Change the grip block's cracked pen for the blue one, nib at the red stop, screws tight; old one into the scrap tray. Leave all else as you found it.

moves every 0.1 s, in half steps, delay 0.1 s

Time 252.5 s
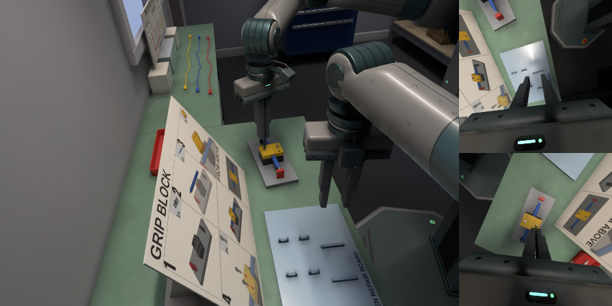C540 R511627416500600499407500464003e556552489 L538618346500600500600500492030e571558268

R507504505502594500500
R508504503502558500500
R503504505
hold
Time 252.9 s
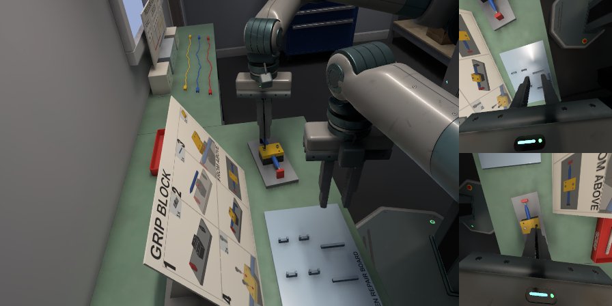C540 R512627416500600499402500522003e557549489 L538618346500600500600500492030e571558268

hold
hold
R501500504500496500500
R502494502500486500500
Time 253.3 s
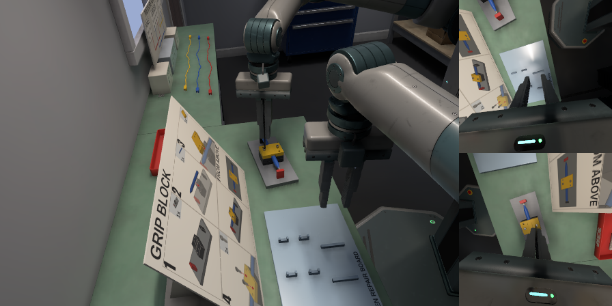C540 R512627416500600499403500525003e557549488 L538618346500600500600500492030e571558268

R500494502502462500500
R498494502502434500500
R496496501500402500500e495518495
R496498501500378500500
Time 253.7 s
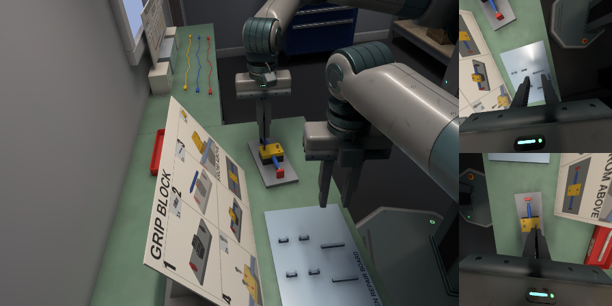C540 R511626416500600500400500498003e557550488 L538618346500600500600500492030e571558268

R496498497500366500500
R496498497500362500500e493526493
R497498495500360500500
R497498493500360500500
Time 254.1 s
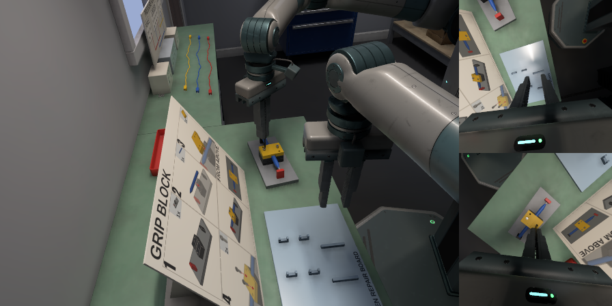C540 R510626416500600500432500427003e556554488 L538618346500600500600500492030e571558268

R499498492500360500500e496520489
R501498492500360500500e496514487
R503498494500360502500e495516491
R505498495498360500500
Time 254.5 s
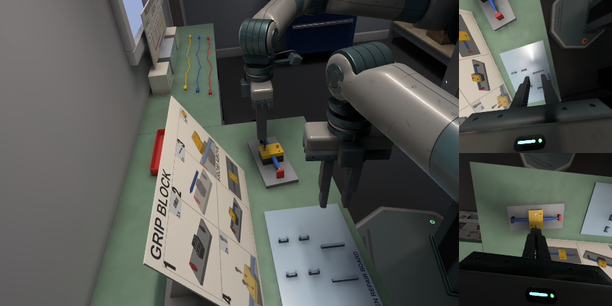C540 R510626414500600500510500401003e555557487 L538618346500600500600500492030e571558268

R507498495498360500500e497516495
R507498495500360500500
R509498495500360502500
R511500498500360502500
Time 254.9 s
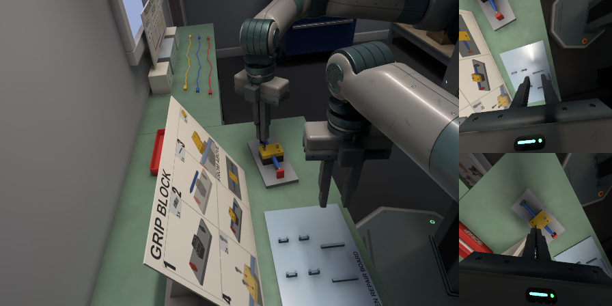C540 R510626413500600500581500442003e554559487 L538618346500600500600500492030e571558268

R512498500500360500500e498514500
R512498502500360500500e500510502
R512498504500360500500e500508502
R512498504500362500500e501512506
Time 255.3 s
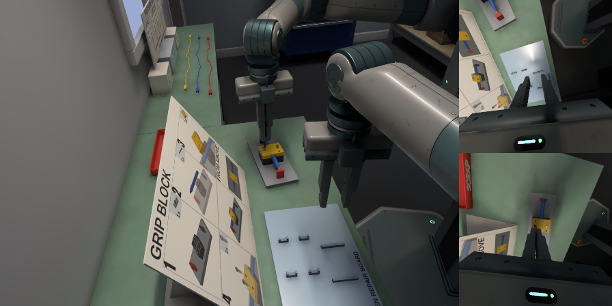C540 R512626413500600500597500523003e554562487 L538618346500600500600500492030e571558268

R509498506500362500500e499514504
R509498508500360500500e501514508
R507498509500360500500e499512504
R504498511500360500500e499512504
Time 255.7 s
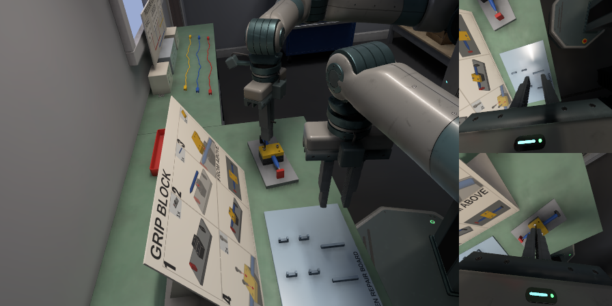C540 R513626414500600500547500588003e554563488 L538618346500600500600500492030e571558268

R503498509498364500500e499512504
R503500509498386500500e499510504
R503502507498414500500
R501506504500450502500
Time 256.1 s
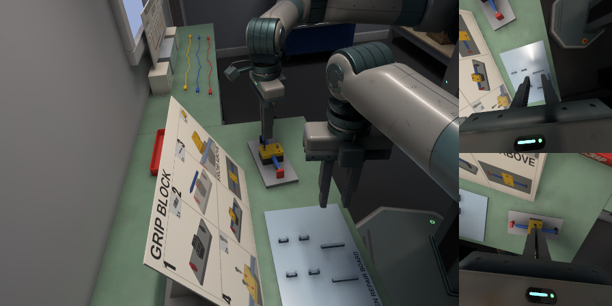C540 R513627415500600500473500596003e554565490 L538618346500600500600500492030e571558268

R502508502500476502500
R502508502
hold
hold
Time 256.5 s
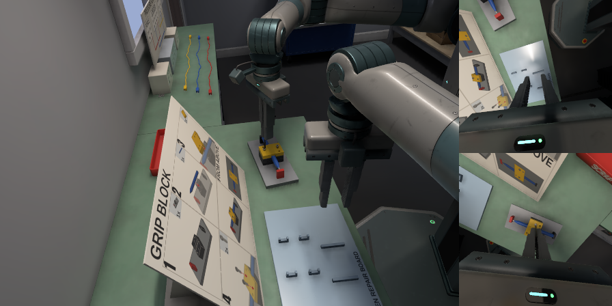C540 R513627415499600500458500591003e554566490 L538618346500600500600500492030e571558268

R502506500500526498500
R503504496500554498500
R503504494500590500500
R501504494500616500500e499496492
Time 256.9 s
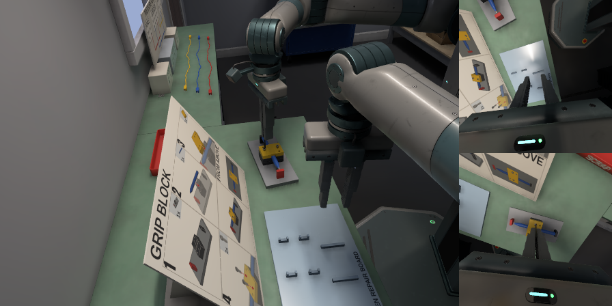C540 R514627415500600500475500597003e554566490 L538618346500600500600500492030e571558268

R499504494500632500500
R499504494500638500500
R497504495500638500500e498494488
R497504495502638500500
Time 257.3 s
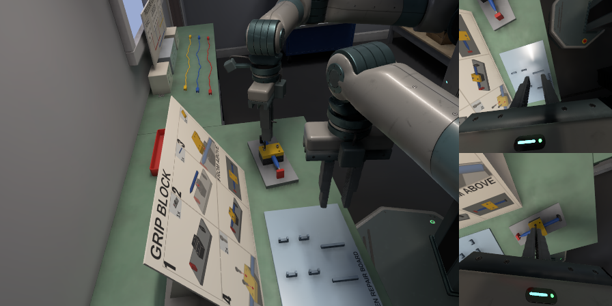C540 R513627413500600499550500587003e554565489 L538618346500600500600500492030e571558268

R494504499502638500500
R494504499502640500500e498492486
R494504501500640500500
R493504505500638500500
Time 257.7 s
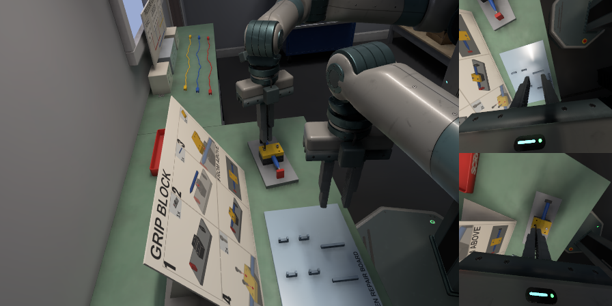C540 R512627412500600500597500523003e554563487 L538618346500600500600500492030e571558268

R493504507502638500500e500490490
R494504509502638498500e501492494
R495504507502640500500e501490494
R496504510500640500500e500492498
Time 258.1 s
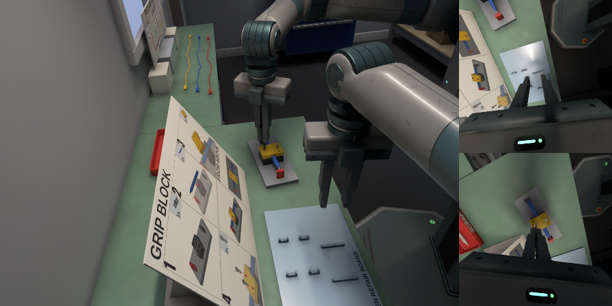C540 R511627413500600500583500444003e554561486 L538618346500600500600500492030e571558268

R498504512500638500500e500488498
R500504514500638500500
R502504514502638498500
R502504512502640498500
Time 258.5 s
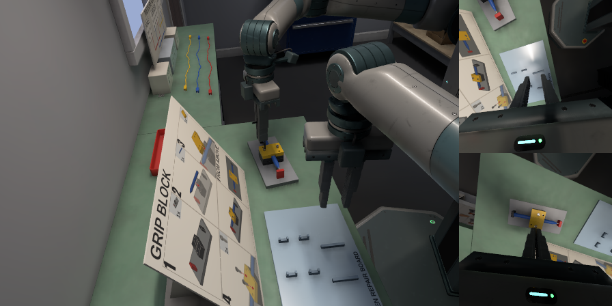C540 R510627414500600499515499401003e555559487 L538618346500600500600500492030e571558268

R504504511502640498500e504486501
R506504511502638500500e504480501
R506504511502638500500e504480501
R509504510502638500500e504484501
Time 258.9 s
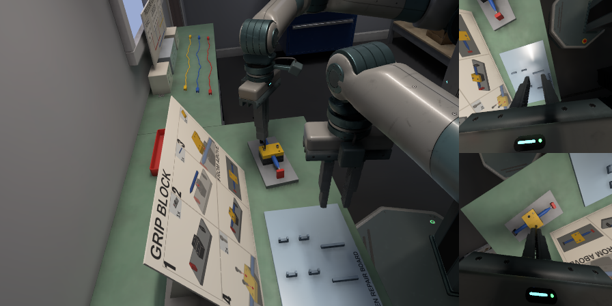C540 R510627415500600499437500422003e555556488 L538618346500600500600500492030e571558268

R509504508502638500500e504484501
R509504506502636500500e504482499
R509504506502618500500e503484496
R507504505500594500500e503486496
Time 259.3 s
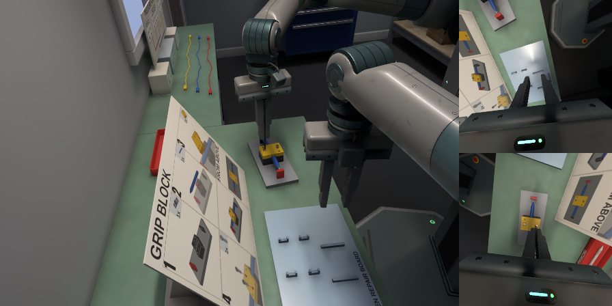C540 R512627416500600499400500492003e556552489 L538618346500600500600500492030e571558268

R505504505502558500500e501494494
R503504505502530500500
hold
hold
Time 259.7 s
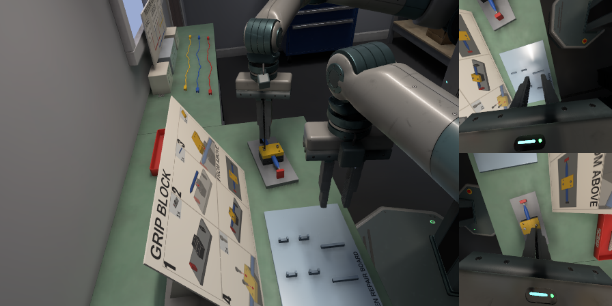C540 R512627416500600500403500525003e557550489 L538618346500600500600500492030e571558268

hold
R503490505500492500500
R503478505500478500500
R504476503500444500500
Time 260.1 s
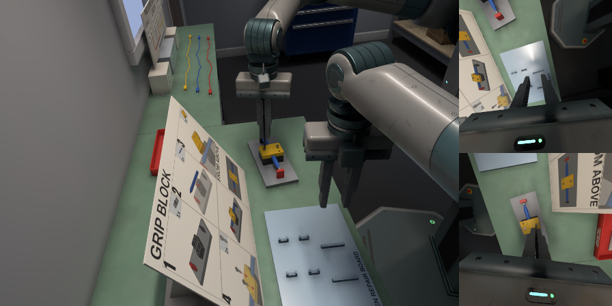C540 R512627416500600500403500523003e557550489 L538618346500600500600500492030e571558268

R506482501500408500500
R506492499500384500500e494518497
R504496501500374500500e494520497
R504498501500372500500
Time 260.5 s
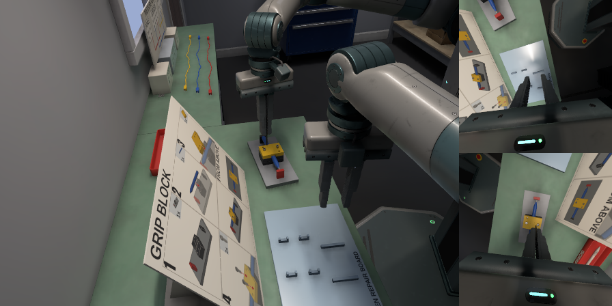C540 R513624416500600500405500469003e557551490 L538618346500600500600500492030e571558268

R504498501500370500500
R506496501500370500500e496520499
R506496501500372500500
R506496501500372500500
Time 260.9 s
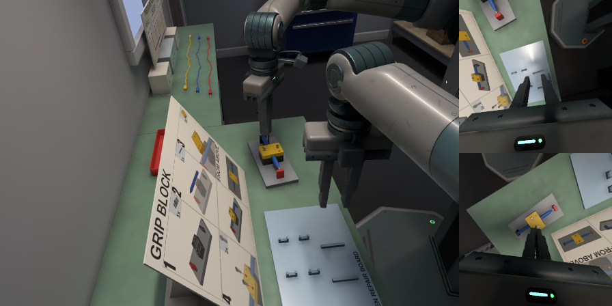C540 R513624416500600500455500411003e556555490 L538618346500600500600500492030e571558268

R504498501500372500500e496516497
R504498501500370502500
R504496501500370502500
R506496501500370502500
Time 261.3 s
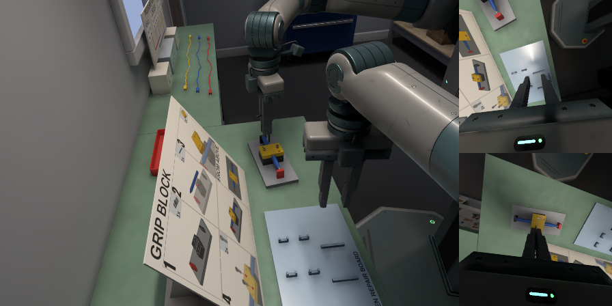C540 R513624416500600500531500405003e555557490 L538618346500600500600500492030e571558268

R506496501500372500500e498512498
R506496501500372500500
R504496501500370500500
R504496501500370500500
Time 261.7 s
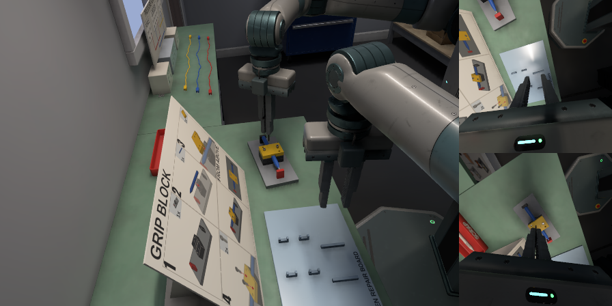C540 R514623416500600500589500455003e555559491 L538618346500600500600500492030e571558268

R504496501500370502500e498510498
R506496501500372502500
R506496501500372502500
R506496501500372500500e498512498
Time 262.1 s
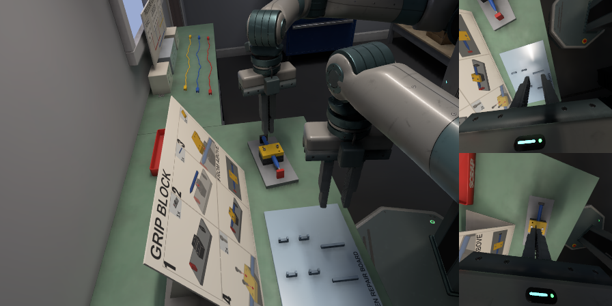C540 R514623416500600500595500531003e555561491 L538618346500600500600500492030e571558268

R504498501500370500500
R504498501500370500500
R504496501500370500500e499508496
R506496501500372500500
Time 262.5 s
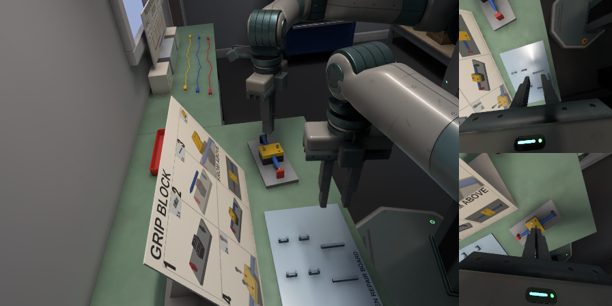C540 R514623416500600500545500589003e554563491 L538618346500600500600500492030e571558268

R506496501500374500500
R506496501500388500500
R504496501498410500500e500504500
R504498503498444500500
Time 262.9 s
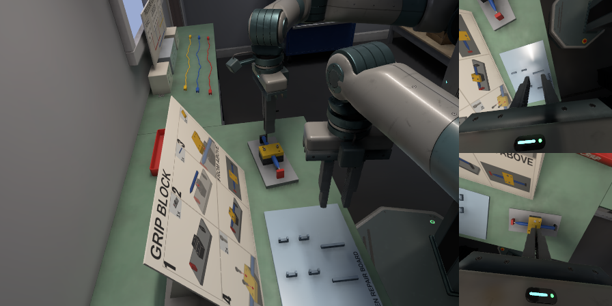C540 R515622416500600500474500597003e554565491 L538618346500600500600500492030e571558268

R502498502
R502498502500492502500
R502498500
hold
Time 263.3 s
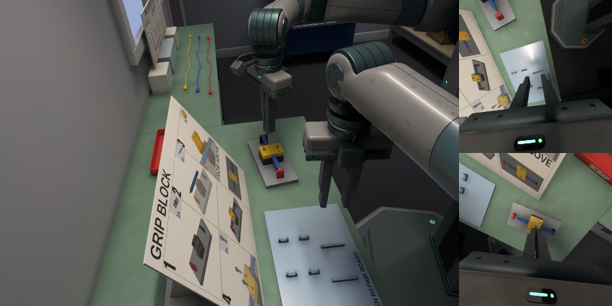C540 R515622416500600500458500591003e554564491 L538618346500600500600500492030e571558268

R504498501500500500500
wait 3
R496510499
R492522497
R492526497
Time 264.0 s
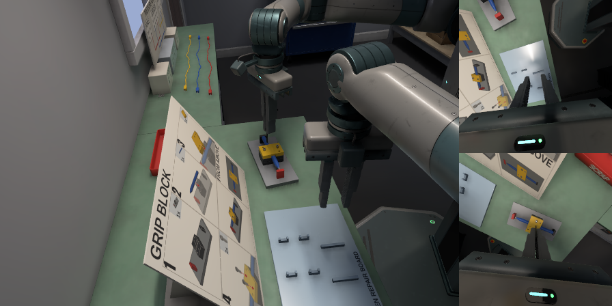C540 R515623416500600500458500591003e554565491 L538618346500600500600500492030e571558268

R494520499
R498514500
R502512502
R504510503
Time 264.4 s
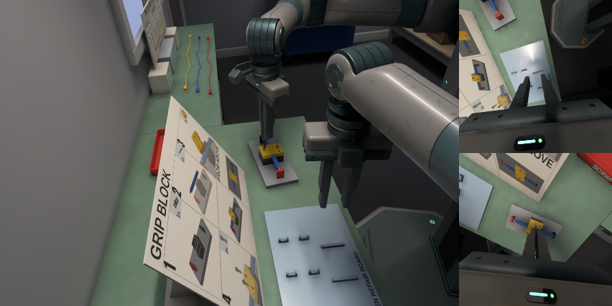C540 R513627415500600500458500591003e554567490 L538618346500600500600500492030e571558268

hold
hold
hold
R504502503
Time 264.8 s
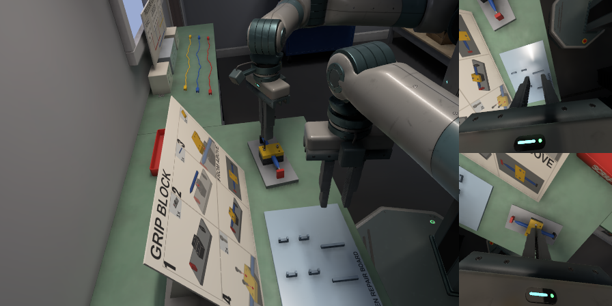C540 R513627415499600500458500591003e554568490 L538618346500600500600500492030e571558268

R504496503
hold
hold
R504502501
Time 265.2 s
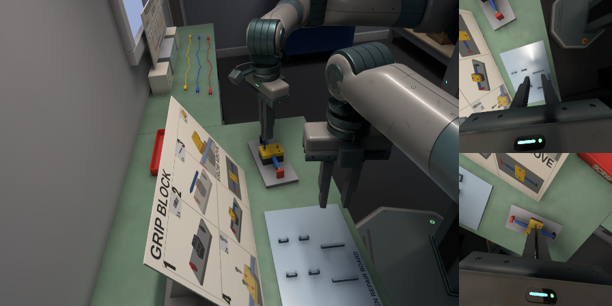C540 R513627415500600500458500591003e554568490 L538618346500600500600500492030e571558268

R504506501
R502508500
hold
hold
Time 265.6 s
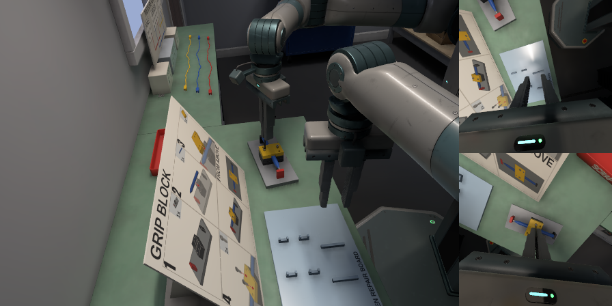C540 R513627415500600500458500591003e554568490 L538618346500600500600500492030e571558268

R502506498500528500500
R503504496500558500500
R503504494500594500500e498498489
R501504494500618500500
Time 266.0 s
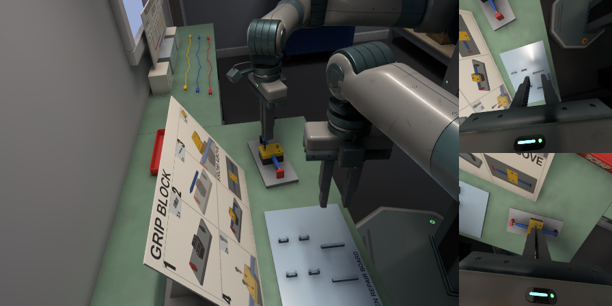C540 R514627415500600500477500597003e554568489 L538618346500600500600500492030e571558268

R499504494500634500500
R499504494500640500500e498496488
R497504495500640500500
R497504495500640500500
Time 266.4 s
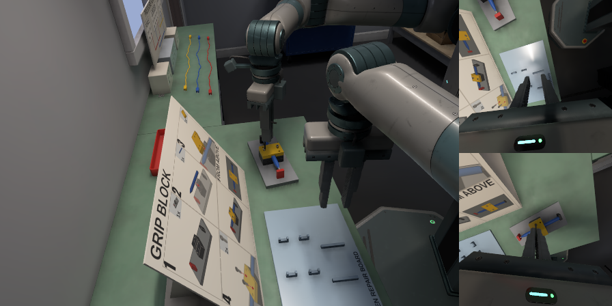C540 R513627413500600500553500585003e554567488 L538618346500600500600500492030e571558268

R494504499502642500500e498492486
R494504501502642500500
R493504503502642500500
R493504503500640500500
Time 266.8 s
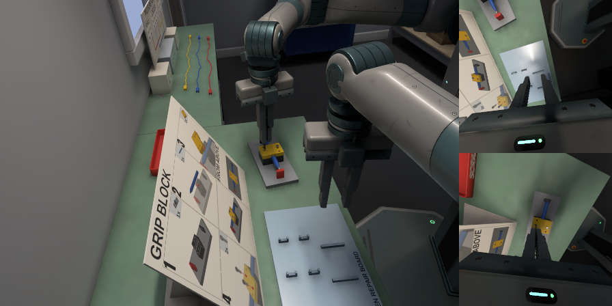C540 R512627412500600500599500516003e554565487 L538618346500600500600500492030e571558268

R495504505500640500500e499498494
R495504507500642498500
R496504510500642498500e501488496
R498504510500642498500
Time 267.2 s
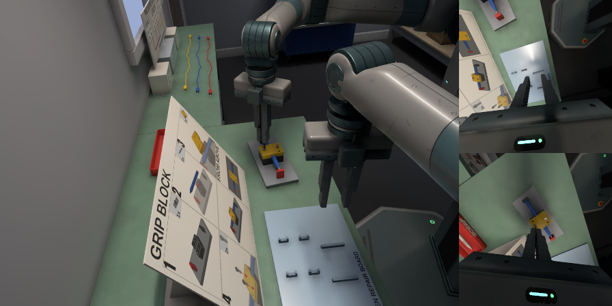C540 R510627413500600500577500437003e554564486 L538618346500600500600500492030e571558268

R500504510502640500500
R502504512502640500500
R504504513500640498500e501494504
R506504513500642498500e501492504
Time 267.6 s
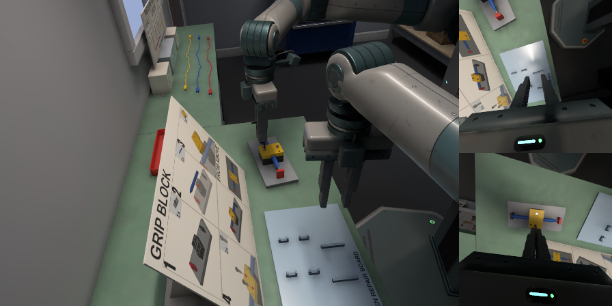C540 R510627414500600500504500400003e554562487 L538618346500600500600500492030e571558268

R506504511500642498500e502490502
R509504510502642500500e503490505
R511504508502642500500e503490505
R511504508502640500500e502488500
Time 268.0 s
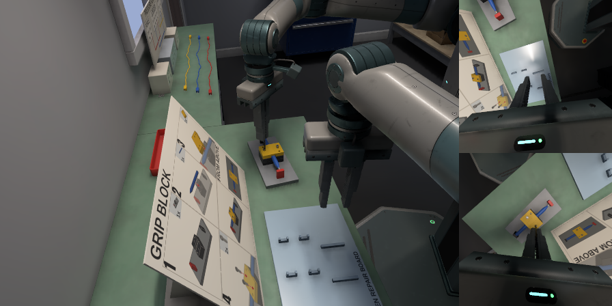C540 R510627415500600500427500431003e555560488 L538618346500600500600500492030e571558268

R511504506500638498500e504476499
R511504506500622498500e507462495
R510504504500602498500e505466493
R508504503502564500500
